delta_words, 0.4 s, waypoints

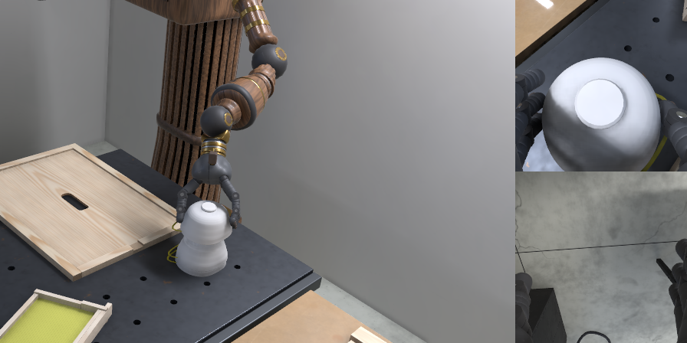R -805 688 1824, 0 100 0, 75 0 -66, 126, tips 0 -75 145, 23 74 147, 0 74 147, -23 74 147. L 6 818 1267, 4 69 -72, -99 9 4, 102, tips 0 61 145, 23 -58 147, 0 -59 147, -23 -59 146. Camera 942, 7 47 88, 99 -15 0

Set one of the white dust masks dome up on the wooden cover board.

R right 0 tipaway 0 L left 33 up 3 away 30 cw 2 close 3t500499500i500501500m500501500r500502501
